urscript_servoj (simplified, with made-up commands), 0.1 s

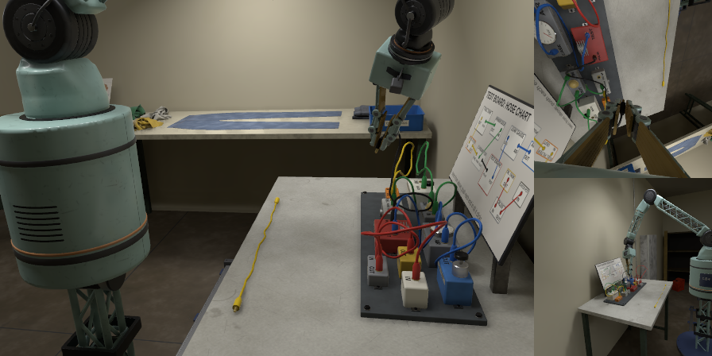R joints 85 48 107 43 44 -100, 247 -684 230, 46 19 -87, 29 89 35, 12. Torso joints 348. Base. Camera -886 -612 501, 93 18 -31, 17 -98 -5
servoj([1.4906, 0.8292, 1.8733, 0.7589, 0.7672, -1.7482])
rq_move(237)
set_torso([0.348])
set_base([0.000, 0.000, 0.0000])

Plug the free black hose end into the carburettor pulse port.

servoj([1.5296, 0.8619, 1.8457, 0.8245, 0.7789, -1.9898])
rq_move(255)
set_base([0.000, 0.000, 0.0001])
